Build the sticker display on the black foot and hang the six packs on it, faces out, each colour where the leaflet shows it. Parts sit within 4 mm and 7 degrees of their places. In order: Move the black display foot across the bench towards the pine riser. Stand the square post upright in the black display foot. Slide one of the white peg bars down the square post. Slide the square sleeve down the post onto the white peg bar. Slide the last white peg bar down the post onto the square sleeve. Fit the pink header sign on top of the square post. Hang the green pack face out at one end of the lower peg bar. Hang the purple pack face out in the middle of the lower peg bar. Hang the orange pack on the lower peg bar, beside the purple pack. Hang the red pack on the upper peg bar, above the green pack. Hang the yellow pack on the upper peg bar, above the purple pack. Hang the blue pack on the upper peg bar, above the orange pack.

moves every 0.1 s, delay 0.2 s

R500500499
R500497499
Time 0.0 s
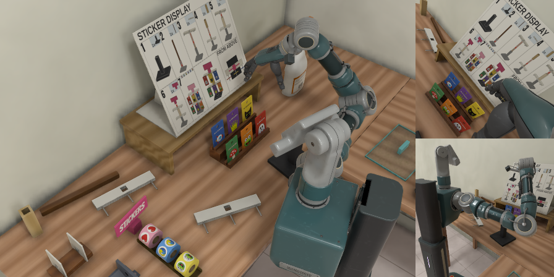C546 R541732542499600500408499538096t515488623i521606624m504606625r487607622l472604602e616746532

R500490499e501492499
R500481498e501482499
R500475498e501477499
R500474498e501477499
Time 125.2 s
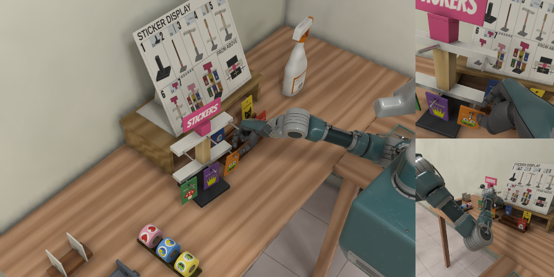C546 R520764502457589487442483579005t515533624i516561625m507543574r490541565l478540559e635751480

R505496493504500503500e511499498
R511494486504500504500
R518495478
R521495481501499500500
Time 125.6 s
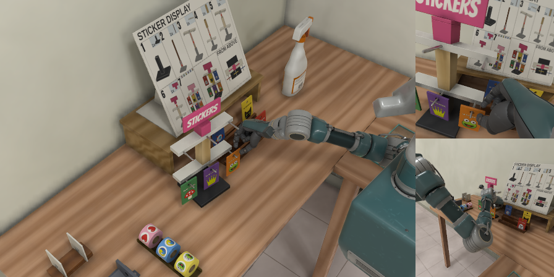C546 R521763500454588490442479579005t515533624i516561625m507543574r490540566l479539560e637751480

R519493494500499498500
R515492515499498496500
R513492534499497495500
R513495548499496494500
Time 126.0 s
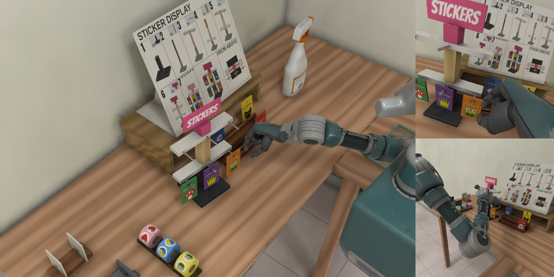C546 R530760497456589490441479578004t515533624i516561625m507543574r490540566l479539560e646748480

R512499553499495493500
R511503554499495492500
R510505554499495492500
R510507553500495492500
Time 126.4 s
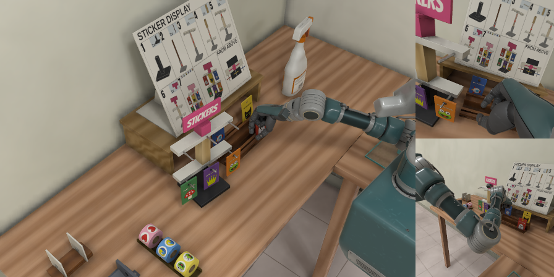C546 R535760518465593486434487574004t515533624i516561625m507543574r490540566l479539560e647738488

R511509553500495493500
R512512552500495492500
R514512551500495492500
R514512544501495492500
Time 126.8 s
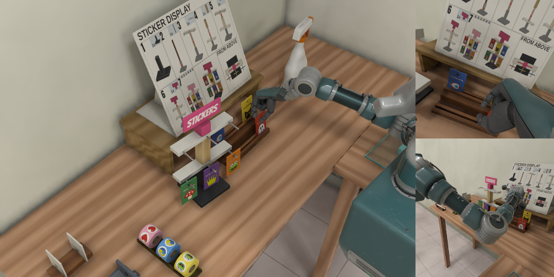C546 R539763538475595483429494570004t515533624i516561625m507543574r490540566l479539560e643734492

R512510534501496494500
R508506520501498496500
R504502508501499498500
hold
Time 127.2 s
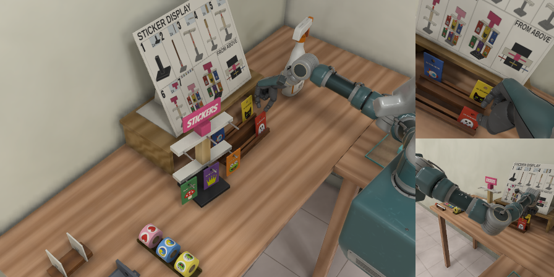C546 R544768555485597482424501565004t515533624i516561625m507543574r490540566l479539560e634730496

hold
hold
R501506498
R502513497
R502517496
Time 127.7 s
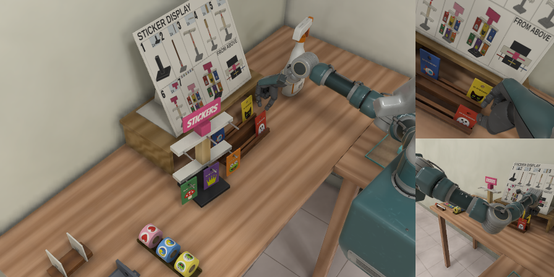C546 R545768557487597482424501565004t515533624i516561625m507543574r490540566l479539560e633730496

R502514497
R501507498
hold
R500499498
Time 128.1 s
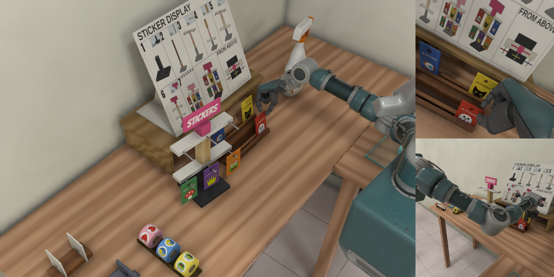C546 R545774556487597482424501565004t515533624i516561625m507543574r490540566l479539560e633732495

hold
Rt500502500i500498500
Rt500505500i500496500
hold
Rt500504500i500496500
Rt500504500i500495500
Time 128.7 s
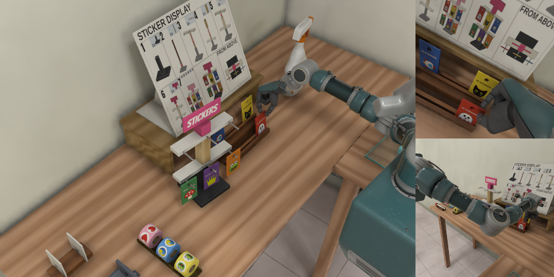C546 R545775556487598482424501565000t515536624i516559625m507543574r490540566l479539560e633732495

Rt500504500
Rt500505500i501495500
Rt501503499i501496499r500500499l500500499
R500497498t501503498i501495498m500500498r500500497l500500498
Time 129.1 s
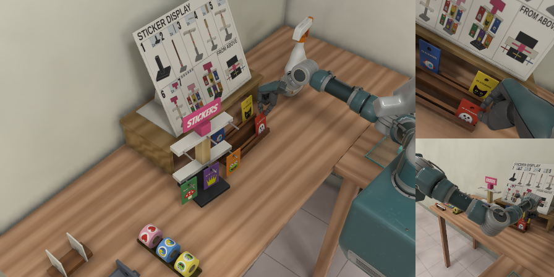C546 R546775556487598482424501565000t515539625i516556626m507543574r490540566l479539560e633732495

R498487499m500500497l500500497
R496475500t500504498i500497498r500500497
R496470495500501500500m500500497r500501498l501501498
R497473486
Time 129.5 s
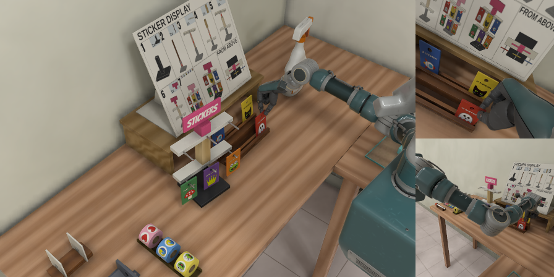C546 R545773556487597482424502565000t515538624i516554626m507543572r490540564l479539558e633732495

R496474471501502502500
R495475458501502503500m500500499r500501498l500501499
R495476449501502503500e525497496
R495477446501502503500
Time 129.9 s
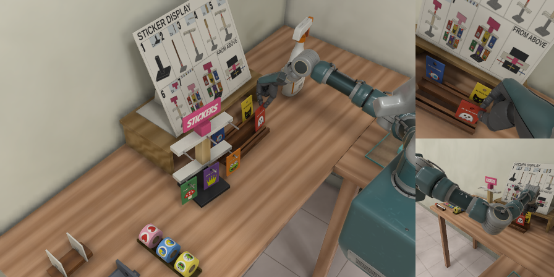C546 R544762551486597483425500566000t515539624i516555625m507543569r490541562l479540556e636729496

R494478445501502503500
R493479446501502502500
R492480446501502502500
R491482445501502502500
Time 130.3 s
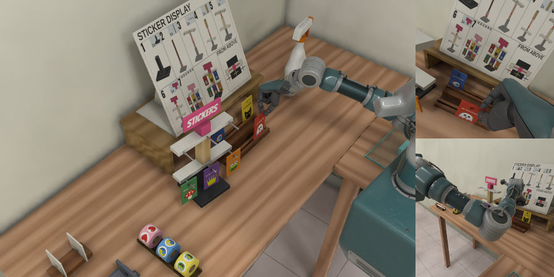C546 R542753530481597486427496568000t515539624i516555625m507544569r490541560l479541555e645728495

R489483445501502503500
R486485445502502503500
R482486446502501502500
R477487447502501502500
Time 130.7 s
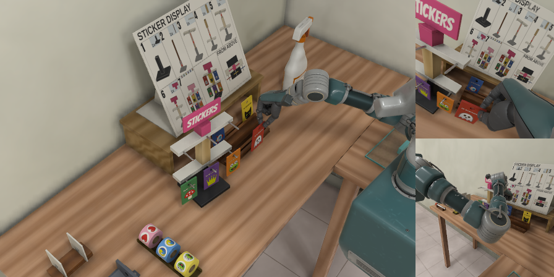C546 R539745509477597489430492571000t515539624i516555625m507544569r490541560l479541555e645730494

R472488450503501502500
R468489452503501502500
R464490457503501501500
R459490461503501501500
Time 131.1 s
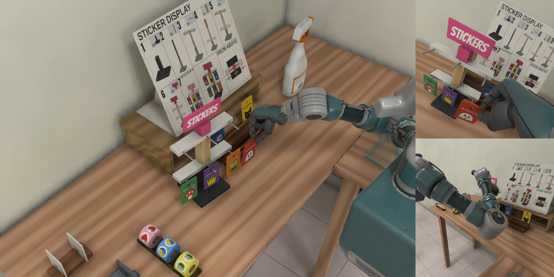C546 R530740488473596492432487572000t515539624i516555625m507544569r490541560l479541555e631736493

R455491465503501502500e440501490
R453492469503502502500e443497488
R453493474504502502500e448494487
R456493479504501502500
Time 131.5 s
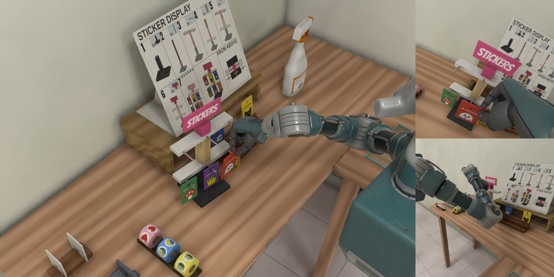C546 R514737472471596497433482572000t515539624i516555625m507544569r490541560l479541555e607739490

R465495490
R476498499501500501500
R489500503
hold
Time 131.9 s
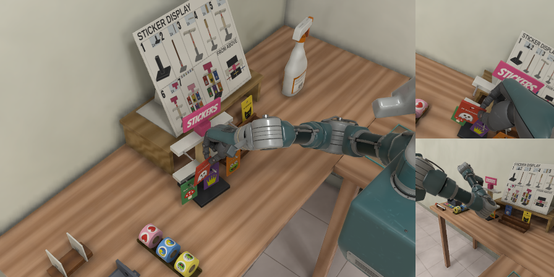C546 R496734464469595501435478573000t515539624i516555625m507544569r490541560l479541555e588736484

R500499499t502504499
hold
R499500498
R498500500500502500500
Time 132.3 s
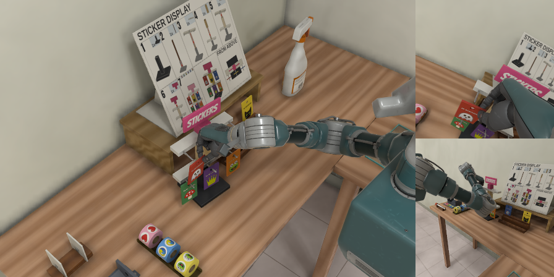C546 R493734465469595502435477573000t515539624i516555625m507544569r490541560l479541555e587736483

R497500501499505499500
R495500504498505499500
R493499506499504499500
R492500509
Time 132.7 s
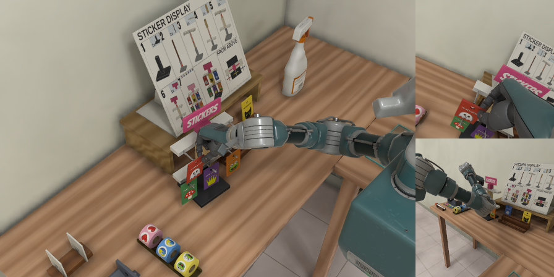C546 R493734466469595502437478575000t516539624i516555625m507544569r490541560l479541555e585736483

R491499509500501500500
R490500509
R491499508
R495499504
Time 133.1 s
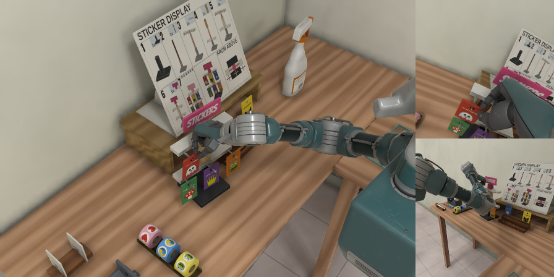C546 R489734469470595502440480577000t516539624i516555625m507544569r490541560l479541555e584735482

hold
hold
R500500498
Rt500503499
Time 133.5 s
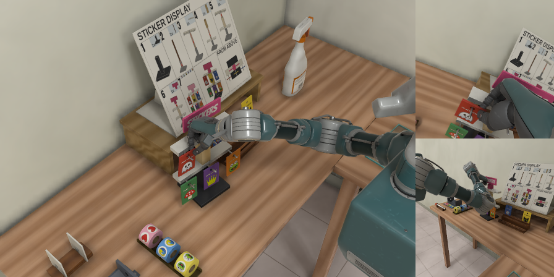C546 R487734472470595502440480577000t516539624i516555625m507544569r490541560l479541555e583734482

Rt500502500i500498500
R500502498501497499500t501500500i500500501
R500502498502496499500t500499500i500501500
Rt500498499i500502499
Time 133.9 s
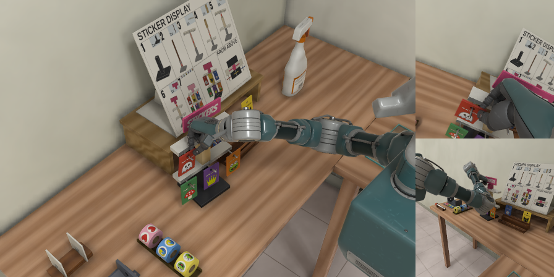C546 R487734472470595502440480577000t515539624i516555625m507544569r490541560l479541555e583734482

Rt500498500i500502499
Rt500497500i499503500
R501498498i499503500m500500502r500500501l500500501
R501495498t500497500r500500502l500500502
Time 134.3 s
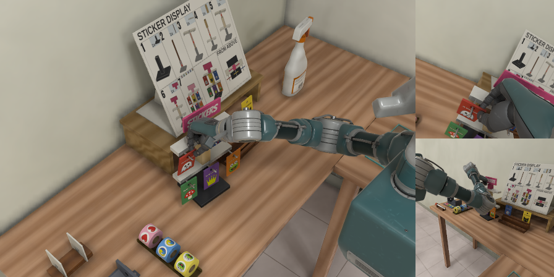C546 R487735472471596502437479575000t515537624i516557625m507543569r490541560l479541555e584734483

R501494498i500502500m500499503
R500495497m499500502r500500502l500500502
R500497497m499500502r500500502
Rm500500502r500500502
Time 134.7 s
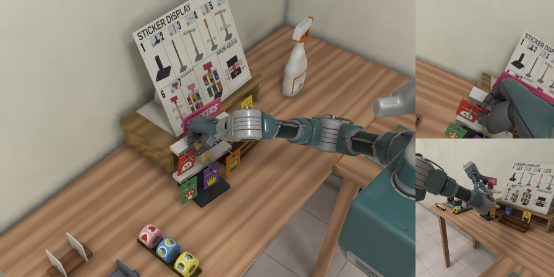C546 R487733472470596502437479575002t515534624i516559625m507543571r490541562l478540557e583734483

Rm500500502r500500502l500499501
hold
Rr500499501
Rr500499501l501500501
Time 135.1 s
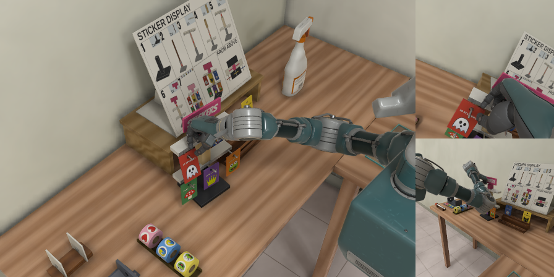C546 R487733471470596502437479575003t515534624i516560625m506543573r490541564l478540558e583733483

Rl501500501
hold
hold
hold
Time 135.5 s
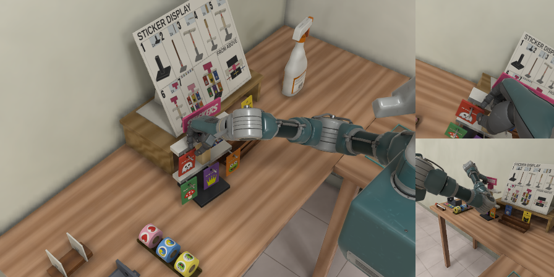C546 R487733471470596502437479575003t515534624i516560625m506543574r490540566l479540559e583733483

hold
hold
hold
hold
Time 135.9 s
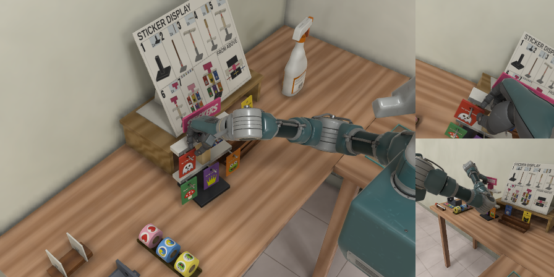C546 R487733471471596502437479575003t515534624i516560625m506543574r490540566l479540559e583733483

hold
R504497494502500502500
R509494489504500503500e504500503
R517494480e505502502
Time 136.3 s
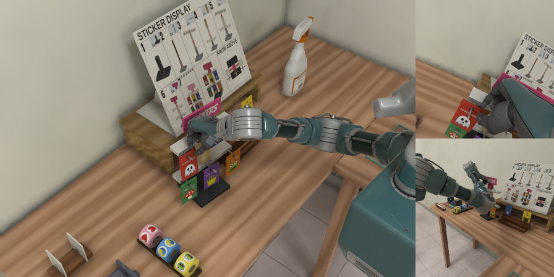C546 R487733471471596502437479575003t515534624i516560625m506543574r490540566l479540560e583733483

R523495478501500501500e506504501
R526496489498498500500e514505504
R527494507496496499500e524502511
R532491526493495498500e536499518
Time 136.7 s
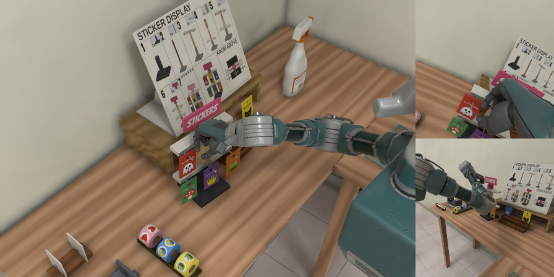C546 R493731465467594505438474574003t515534624i516560625m506543574r490540566l479540560e585734484

R537489537491494498500e546497520
R538490544490493498500e551495519
R536492546491493498500
R532497548492494498500
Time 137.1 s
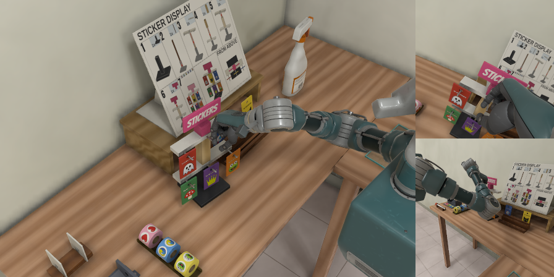C546 R506728474469595495433482572003t515534624i516560625m506543574r490540566l479540560e598734490

R528501550493495498500
R523506553494495498500
R519510554495496498500
R515515555495497498500
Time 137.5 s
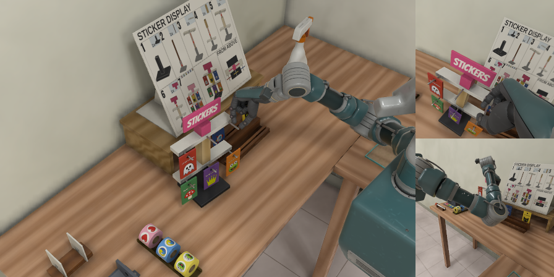C546 R521726496474594480426493566003t515534624i516560625m506543574r490540566l479540560e621731496

R512519554496498499500
R510522553497498499500
R509524552498499499500
R508525551499499499500
